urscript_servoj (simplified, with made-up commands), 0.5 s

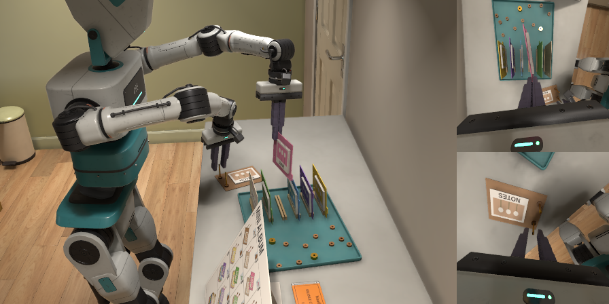R joints 100 -6 -117 84 -61 51 -48, 356 141 874, -16 24 -96, -83 -56 0, 24. L joints 106 4 -99 50 -65 90 -24, 562 11 1057, -5 -14 -99, -93 -35 10, 1. Torso joints 381. Base. Camera 592 -1345 1761, -12 87 -49, 99 10 -6
right: servoj([1.7508, -0.1100, -2.0476, 1.4677, -1.0724, 0.8887, -0.8305])
right: rq_move(207)
left: servoj([1.8414, 0.0746, -1.7307, 0.8688, -1.1366, 1.5776, -0.4170])
left: rq_move(253)
set_torso([0.381])
set_base([0.000, 0.000, 0.0000])

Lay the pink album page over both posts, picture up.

right: servoj([1.9361, 0.0862, -1.9984, 1.7210, -1.1025, 0.8563, -0.8231])
right: rq_move(74)
left: servoj([1.7926, 0.2087, -1.6766, 0.8869, -0.9753, 1.5274, -0.2657])
left: rq_move(255)
set_base([0.000, 0.000, 0.0002])
